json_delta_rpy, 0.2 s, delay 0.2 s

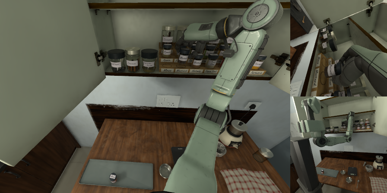R 685 79 852, 56 30 -77, -2 94 35, 28, tips 19 23 149, 20 87 150, 8 54 76, -13 52 67. Base. Head 24 38. Camera 109 35 1004, 72 32 -62, 40 -92 0

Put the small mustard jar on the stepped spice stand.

{"arm": {"position": {"x": 8.0, "y": 0.5, "z": -14.7}, "grip": 0.11, "thumb": {"thumb_x": 1.0, "thumb_y": 3.3, "thumb_z": -1.1}, "index": {"index_x": 0.9, "index_y": -3.9, "index_z": -1.1}}}
